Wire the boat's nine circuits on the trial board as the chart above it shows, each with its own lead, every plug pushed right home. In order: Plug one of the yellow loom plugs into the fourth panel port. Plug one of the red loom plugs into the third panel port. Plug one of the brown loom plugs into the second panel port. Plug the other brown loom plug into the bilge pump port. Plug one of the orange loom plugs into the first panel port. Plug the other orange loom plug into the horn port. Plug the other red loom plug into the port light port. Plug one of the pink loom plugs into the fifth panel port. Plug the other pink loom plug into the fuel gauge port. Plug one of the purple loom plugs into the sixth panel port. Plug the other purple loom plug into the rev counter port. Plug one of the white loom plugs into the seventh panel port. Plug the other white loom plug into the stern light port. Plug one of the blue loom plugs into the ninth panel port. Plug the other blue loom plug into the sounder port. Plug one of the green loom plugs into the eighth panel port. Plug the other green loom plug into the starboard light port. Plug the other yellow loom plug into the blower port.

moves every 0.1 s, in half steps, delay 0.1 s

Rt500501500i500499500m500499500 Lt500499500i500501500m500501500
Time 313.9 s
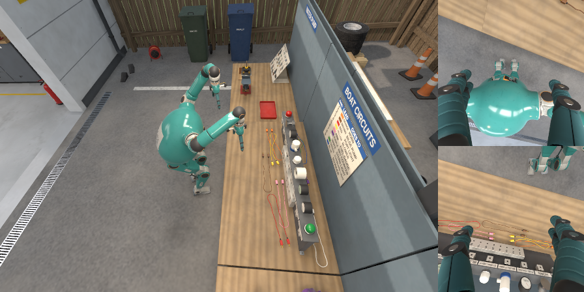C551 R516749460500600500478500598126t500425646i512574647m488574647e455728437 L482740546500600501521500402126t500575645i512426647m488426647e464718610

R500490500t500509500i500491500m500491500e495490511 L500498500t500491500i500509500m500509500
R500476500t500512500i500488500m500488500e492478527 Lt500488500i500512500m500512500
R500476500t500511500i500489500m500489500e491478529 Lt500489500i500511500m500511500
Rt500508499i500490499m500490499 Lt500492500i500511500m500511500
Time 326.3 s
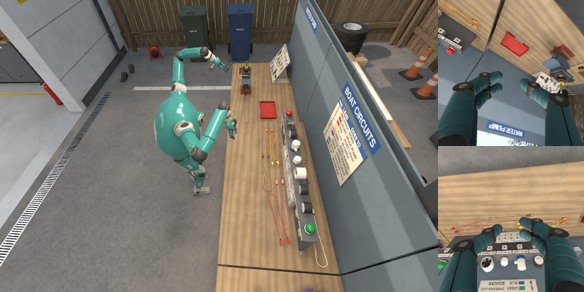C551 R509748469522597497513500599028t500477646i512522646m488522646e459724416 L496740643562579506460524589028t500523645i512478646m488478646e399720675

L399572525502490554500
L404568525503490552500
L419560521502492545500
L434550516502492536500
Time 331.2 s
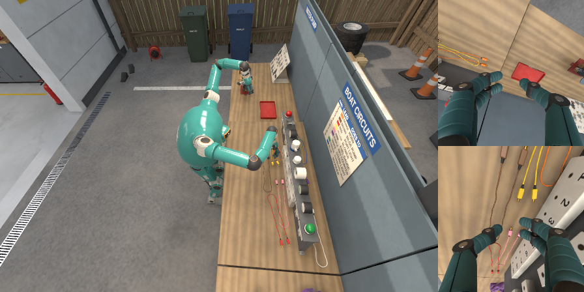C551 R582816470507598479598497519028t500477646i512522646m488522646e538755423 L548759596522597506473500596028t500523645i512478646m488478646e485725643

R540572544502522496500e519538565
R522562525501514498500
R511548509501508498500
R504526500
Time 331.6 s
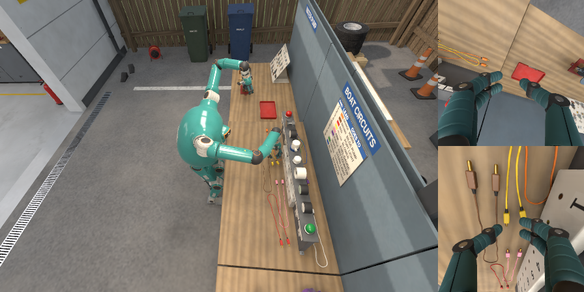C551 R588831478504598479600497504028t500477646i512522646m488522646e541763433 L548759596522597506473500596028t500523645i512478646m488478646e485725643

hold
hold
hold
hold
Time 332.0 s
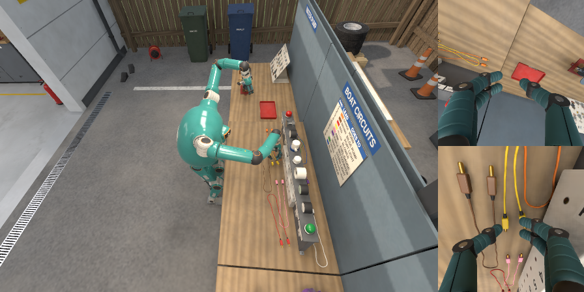C551 R589833478505598479600496503028t500477646i512522646m488522646e541763433 L548759596522597506474500596028t500523645i512478646m488478646e485725643

R491516490501504498500t500502499
R484534482501508498500t500509498i500495499m500495499
R486540483500506500500t500504500i500498500m500498500
R491536490500504500500t500506498i500495499m500495499
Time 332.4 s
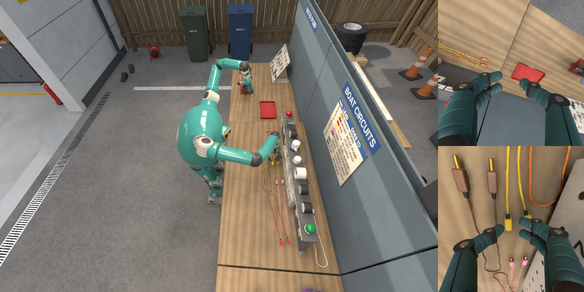C551 R587839475504598479600495500020t500482645i512519646m488519646e539767430 L548759596522597506474500596028t500523645i512478646m488478646e485725643

R496530494t500515494i500487496m500487496
R499524497t500502500i500499500m500499500
R500512500t500507498i500495499m500495499
Rt500493503i500503502m500504502
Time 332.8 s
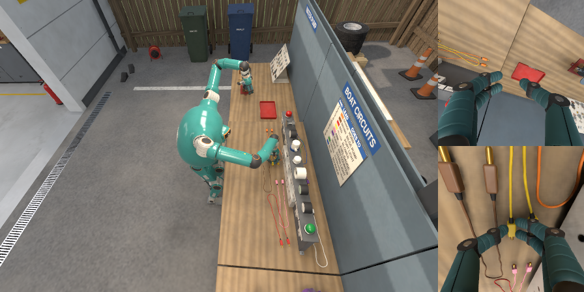C551 R586844474505598479600495499012t500487643i512515645m488516645e539769430 L548759596522597506473500596028t500523645i512478646m488478646e485725644

Rt500492503i500503502m500503502
R500504500t500491503i500504502m500503502
Ri500505503m500501501
Rt500494502
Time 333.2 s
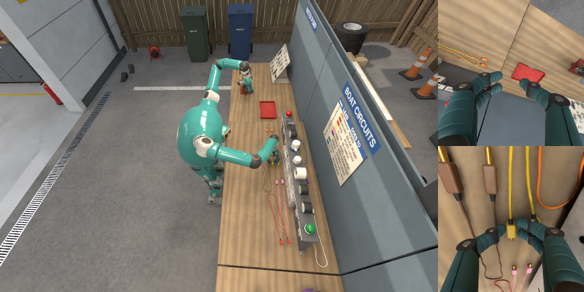C551 R586844474505598479600495499018t500482645i512515646m488518647e539769430 L548759596522597506474500596028t500523645i512478646m488478646e485725643

R498510499t500494502i500505502
Ri500506502m500499499
R498512499
hold
Ri500507502
hold
R498510499t500503501i500498501m500496500
R500508496t500504501i500497501
Rt500505500i500496500m500496500
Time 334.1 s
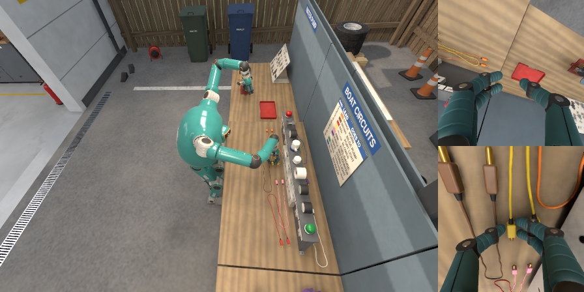C551 R586843474505598480600495499015t500483646i512515647m488515646e539769430 L548759596522597506474500596028t500523645i512478646m488478646e485725643

R500508496t500506499i500495500m500496500
Rt500502499i500494500m500496500
R498506495t500505498i500497499m500497499
R497496497t500516492i500489495m500489495
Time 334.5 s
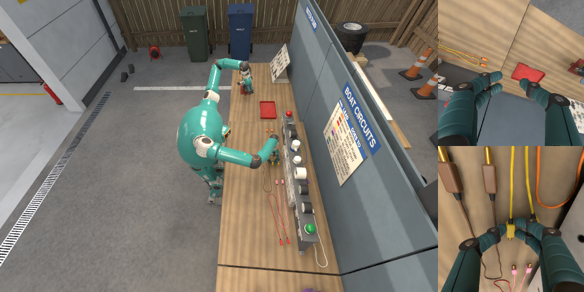C551 R586843474505598480600495499012t500484646i512513647m488513647e539769429 L548759596522597506473500596028t500523645i512478646m488478646e485725643

R497478497t500527486i500482491m500482491
R496448498t500527485i500480490m500481490e504464491
R491420500t500520490i500485494m500486494
R483400499
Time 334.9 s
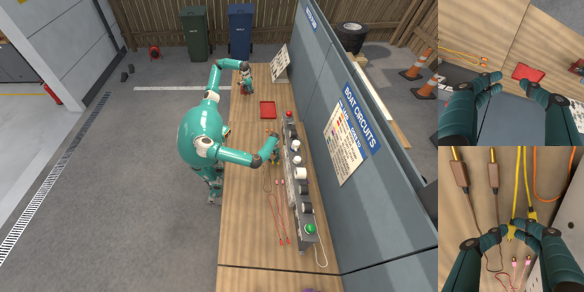C551 R585833473505598479600495499007t500488645i512512646m488512646e539763427 L548759596522597506474500596028t500523645i512478646m488478646e485725643

R477384498500500500500m500485493
R473376492501498494500t500520490i500484493
R472374483500494485500t500523488i500482492m500482492e480426456
R473372473499492478500t500526486i500480491m500480491
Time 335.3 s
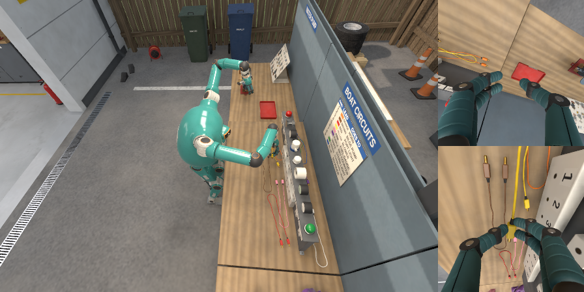C551 R580807472511597480599489501008t500488645i512512646m488512646e537749419 L548759596522597506473500596028t500523645i512478646m488478646e485725643

R472370464500490470500t500527485i500479490m500479490
R474376460502486466500
R476374456501486463500
R477372457499486462500t500525486i500480491m500480491e436438441
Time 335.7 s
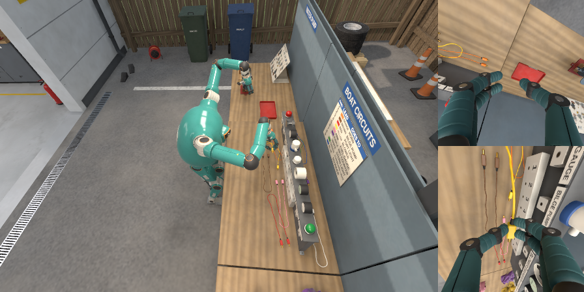C551 R575778463538591484593464510007t500488644i512512646m488512646e526734405 L548759596522597506474500596028t500523645i512478646m488478646e485725644

R477374459498488464500e434442447
R478374460498488464500e433450453
R480376461497490463500t500519490i500485493m500485493e435460458
R482374461495492463500t500519491i500485494m500485494e438462468
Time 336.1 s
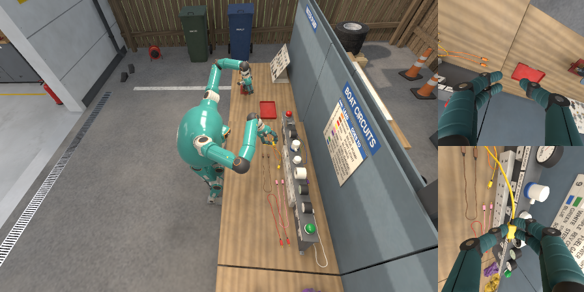C551 R571750455563577487578440518007t500488644i512512646m488512646e512724394 L548759596522597506474500596028t500523645i512478646m488478646e485725643

R483368464491494461500
R485374465490496463500
R485372465488498462500
R487372466487498459500
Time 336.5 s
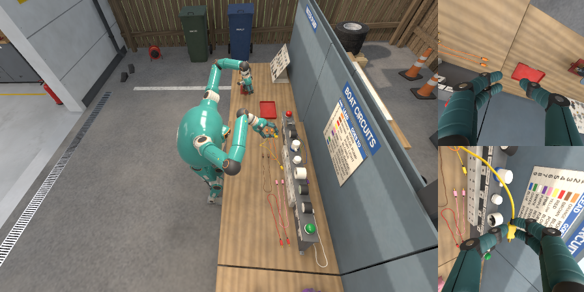C551 R567721447583555485556421525008t500488645i512512646m488513646e501717389 L548759596522597506474500596028t500523645i512478646m488478646e485725644

R488370468487500459500
R490368469487502459500e471480496
R490368469485502460500e470478498
R491372470485502460500t500521490i500484493m500484493
